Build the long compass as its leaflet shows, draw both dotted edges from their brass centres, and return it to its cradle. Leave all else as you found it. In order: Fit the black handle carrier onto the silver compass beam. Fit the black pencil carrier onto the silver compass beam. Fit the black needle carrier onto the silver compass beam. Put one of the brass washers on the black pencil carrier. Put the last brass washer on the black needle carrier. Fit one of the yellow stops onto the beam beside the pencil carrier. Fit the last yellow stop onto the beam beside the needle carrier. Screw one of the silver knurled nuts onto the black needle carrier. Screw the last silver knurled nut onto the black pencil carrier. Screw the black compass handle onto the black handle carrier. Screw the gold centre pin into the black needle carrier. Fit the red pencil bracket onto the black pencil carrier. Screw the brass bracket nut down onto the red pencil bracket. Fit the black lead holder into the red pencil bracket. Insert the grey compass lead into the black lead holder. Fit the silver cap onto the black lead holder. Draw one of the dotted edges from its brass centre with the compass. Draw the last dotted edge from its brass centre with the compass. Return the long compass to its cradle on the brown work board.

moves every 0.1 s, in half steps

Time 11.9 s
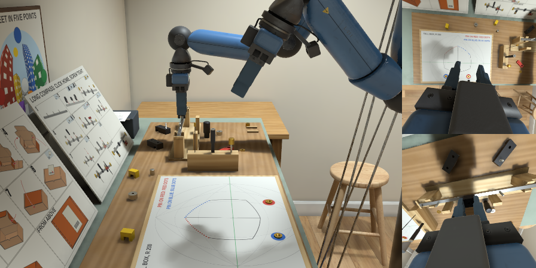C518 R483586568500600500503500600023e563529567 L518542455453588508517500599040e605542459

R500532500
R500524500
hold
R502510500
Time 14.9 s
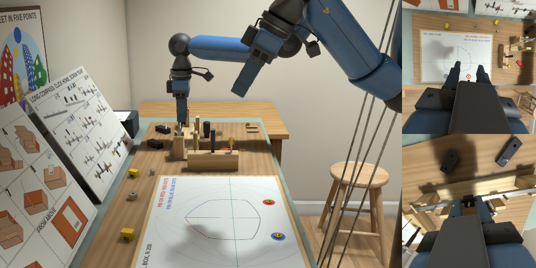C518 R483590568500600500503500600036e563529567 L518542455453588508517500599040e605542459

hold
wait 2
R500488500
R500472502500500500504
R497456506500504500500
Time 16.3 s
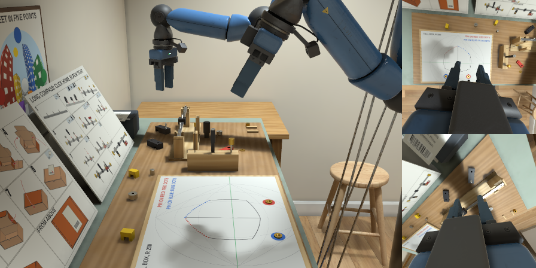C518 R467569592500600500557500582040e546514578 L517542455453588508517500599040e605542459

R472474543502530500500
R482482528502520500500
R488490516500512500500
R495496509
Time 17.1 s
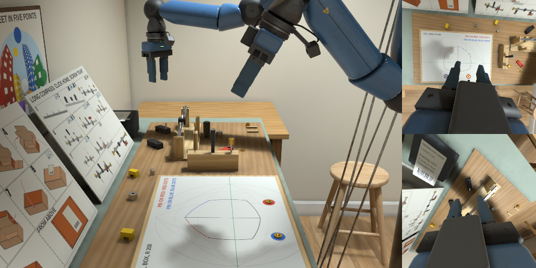C518 R462565599500600500570500571040e540507582 L518542455453588508517500599040e605542459

R500514498e502516498 L500514500e500514500
R500526500e502532498 L502528500e500530500
R500540500e502542500 L502540500e500540500
R500550500e502544500 L500548500e506542501
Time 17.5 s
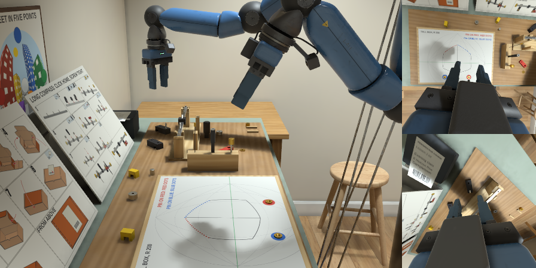C518 R462573599500600500570500571040e540512582 L518549455453588508517500599040e606548459

R500552500e502544500 L498552500e508542501
R500544500e500542500 L500546500e504542501
R500540500e500542500 L502542500e502542500
R500538500e502544500 L502538500e500542500
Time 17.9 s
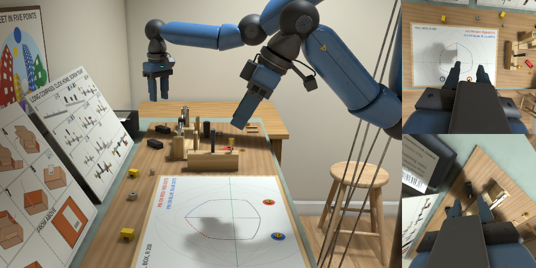C518 R462583599500600500570500571040e540522582 L518560455453588508517500599040e607557459

R500540500e502544500 L500538500e498542500
R500542500e502544500 L500542500e500542500
R500542500e502544500 L500542500e500542500
R500538500e502544500 L500538500e498542500
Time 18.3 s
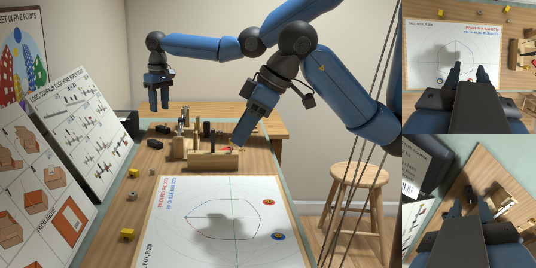C518 R462592599500600500570500571040e540531582 L518569455453588508517500599040e607567459

R500528500e502542500 L500528500e490542499
R500514500e500528500 L502514500e492526499
hold
L500500500
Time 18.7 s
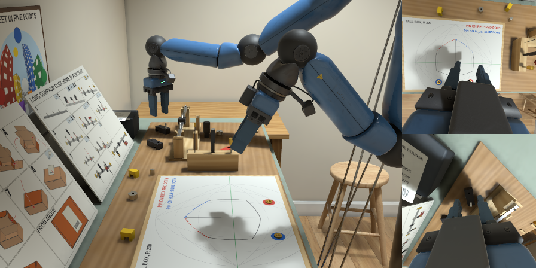C518 R462595599500600500570500571040e540537582 L518572455453588508517500599040e605573459

hold
hold
R502504500
R502516500
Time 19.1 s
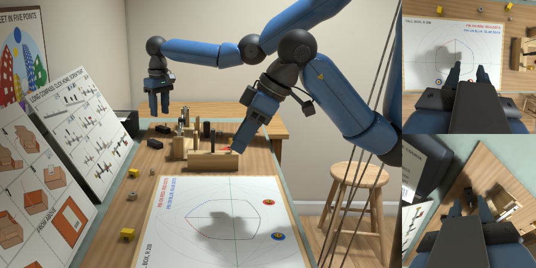C518 R462596599500600500570500571040e540537582 L518572455453588508517500599040e605573459

R502528500500500502500
R502540498
R502548498
R500540500
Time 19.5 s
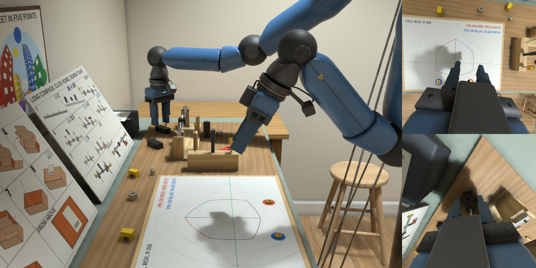C518 R462605599500600500570500571040e541537582 L518572455453588508517500599040e605573459

R500526500
R500512500
hold
hold
R500500500500500500460
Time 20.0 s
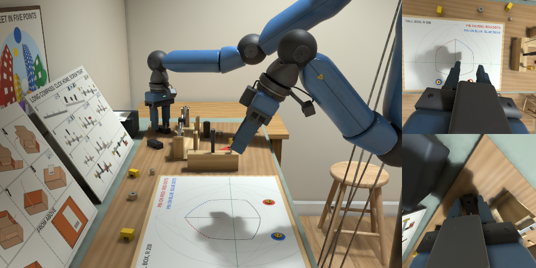C518 R462607599499600500570500571040e540537582 L518572455453588508517500599040e605573459

R500500500
hold
hold
hold
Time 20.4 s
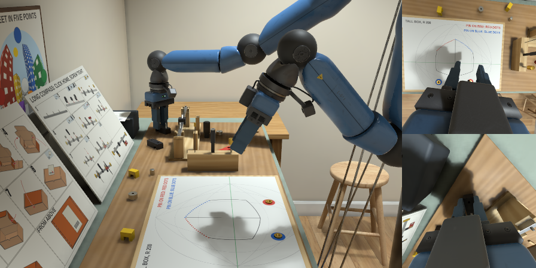C518 R462607599499600500570500571023e540536582 L518572455453588508517500599040e605573459

hold
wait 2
R500486500
R500470500
R500442500
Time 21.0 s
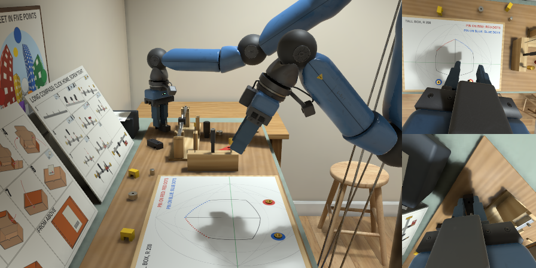C518 R462604599499600500570501571023e540537582 L518572455453588508517500599040e605573459

R504420503500498500500
R510414516500492500500
R520420531502484500500
R533440555502470502500
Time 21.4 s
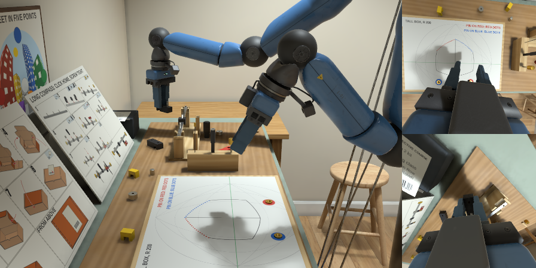C518 R464586602498600501565501576023e542539583 L518572455453588508517500599040e605573459

R544462577504460503500
R552476588504452503500
R554478592505450505500
R550480588505452505500
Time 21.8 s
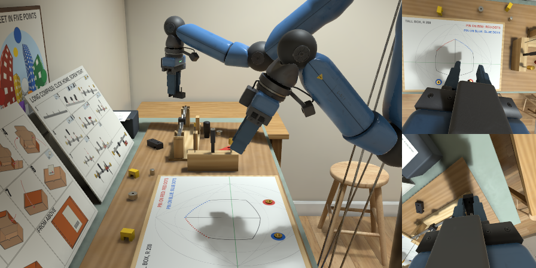C518 R475580621494600502536500593023e549544591 L518572455453588508517500599040e605573459

R548482579506456503500
R540484564506464501500 L500500498
R530488549504472501500
R520492533504482501500
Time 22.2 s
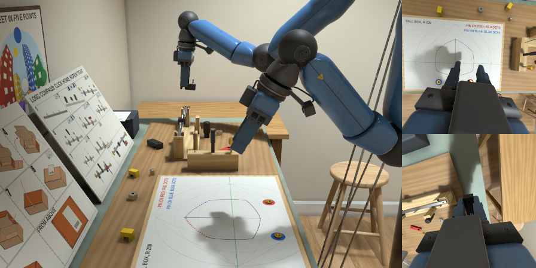C518 R483576635492600504508497600023e554546598 L518572455453588508517500599040e605573459

R511494522502490500500
R505498509500494500500
R502498502500498500500
hold
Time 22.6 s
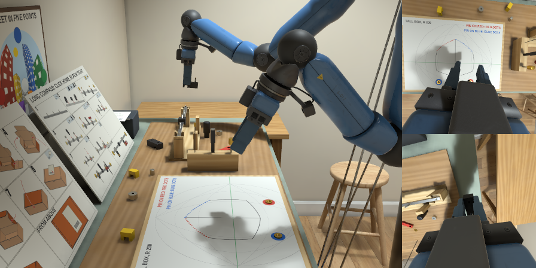C518 R485576638491600504503496600023e555546599 L518572455453588508517500599040e605573459

hold
hold
B499506500
B499518500
B500532500
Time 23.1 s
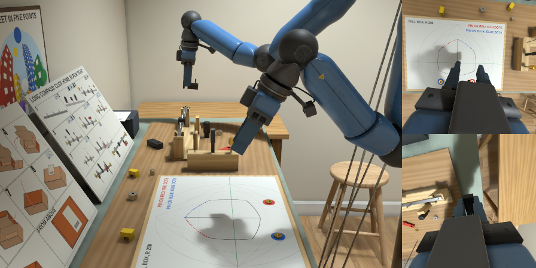C518 R485576635491600503503497600023e555546596 L518571452453588507517501599040e605573455

B500543500
B500550500
B499554499
B500555499
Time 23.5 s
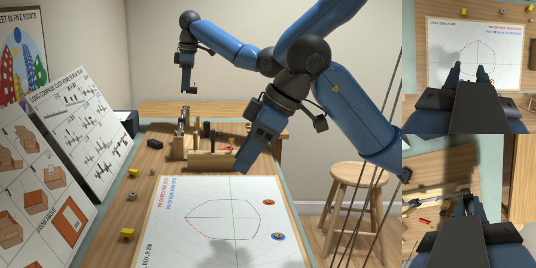C518 R485575610491600504504496600023e555546575 L517572427453588508517500599040e605573434

B500552499
B500545500
B499537500
B499526500
